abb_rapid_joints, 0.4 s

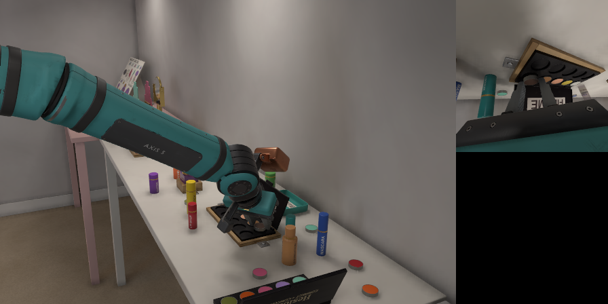R joints 10 2 118 38 31 -58, 745 -50 36, 58 22 -79, -35 94 1, 29. Camera 79 -654 492, 65 70 -30, 73 -68 0
MoveAbsJ [10.0,1.9,118.5,37.6,31.0,-58.0], vmax, fine, tool0;
g_MoveTo 29.0;

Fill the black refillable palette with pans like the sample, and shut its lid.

MoveAbsJ [10.0,2.2,119.0,38.1,30.1,-58.1], vmax, fine, tool0;
g_MoveTo 44.0;
